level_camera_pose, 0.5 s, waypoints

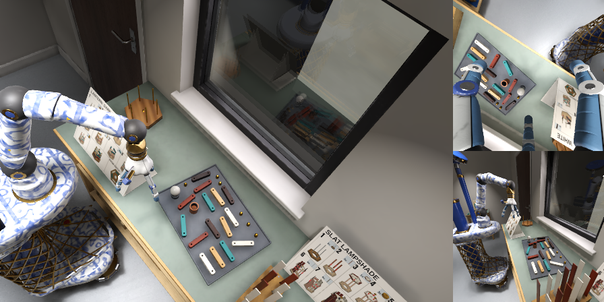R -143 1079 529, 6 97 -23, -70 21 69, 142, tips 0 -82 147, 71 41 147, -71 41 147. Base. Camera 1423, 13 83 54, 99 -15 0
R464770382506597477430521569142t500500500i500500500m500500500 B500500500

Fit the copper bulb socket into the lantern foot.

R485797396501600500430500572142t500502500i498499500m502499500
